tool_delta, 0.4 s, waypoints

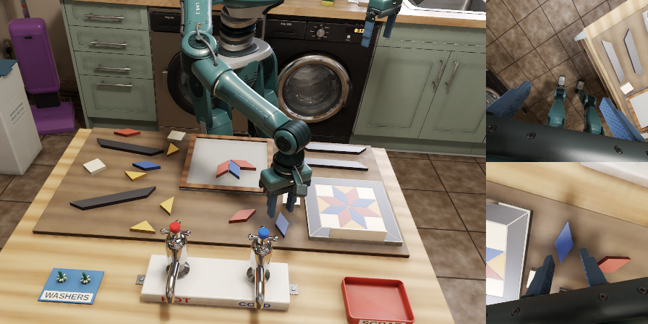R 128 687 707, -1 100 0, -90 -1 -44, 41. L 423 436 1192, 0 100 0, -72 0 -69, 110. Base. Camera 1546, 3 61 79, 100 -5 0

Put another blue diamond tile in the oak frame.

R506497529500500501500 L500500500 B500500500
